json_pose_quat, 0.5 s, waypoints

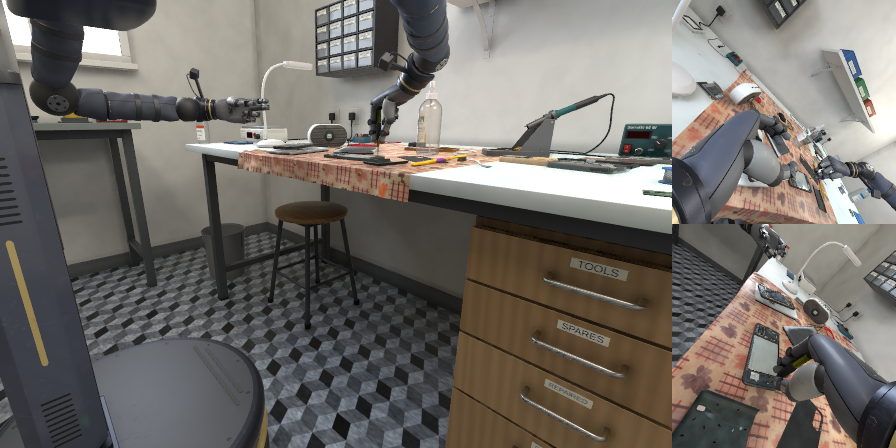R 596 -135 818, 1 18 -98, 16 97 18, 4, tips 15 36 124, 24 54 126, 7 55 126, -10 43 56, -22 42 51. L 470 230 905, 29 -96 0, -96 -29 0, 35, tips 15 -22 124, 24 -72 125, 6 -72 125, -10 -40 66, -22 -39 59. Base. Camera -68 -724 856, 63 72 -29, 75 -66 0
{"right": {"position": [0.596, -0.135, 0.818], "rotation": [0.002, -0.080, -0.992, -0.093], "gripper": 0.004, "thumb": [0.015, 0.036, 0.124], "index": [0.024, 0.054, 0.126], "middle": [0.007, 0.055, 0.126], "ring": [-0.010, 0.043, 0.056], "little": [-0.022, 0.042, 0.051]}, "left": {"position": [0.470, 0.230, 0.905], "rotation": [0.421, 0.567, -0.422, 0.569], "gripper": 0.035, "thumb": [0.015, -0.022, 0.124], "index": [0.024, -0.072, 0.125], "middle": [0.006, -0.072, 0.125], "ring": [-0.010, -0.040, 0.066], "little": [-0.022, -0.039, 0.059]}, "base": [0.000, 0.000, 0.000]}

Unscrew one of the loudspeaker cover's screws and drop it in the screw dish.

{"right": {"position": [0.595, -0.136, 0.808], "rotation": [0.007, -0.080, -0.993, -0.090], "gripper": 0.002, "middle": [0.006, 0.056, 0.125], "ring": [-0.010, 0.042, 0.058], "little": [-0.021, 0.041, 0.053]}, "left": {"position": [0.471, 0.230, 0.904], "rotation": [0.421, 0.567, -0.422, 0.568], "thumb": [0.016, -0.023, 0.124], "index": [0.024, -0.071, 0.125], "little": [-0.021, -0.039, 0.059]}}
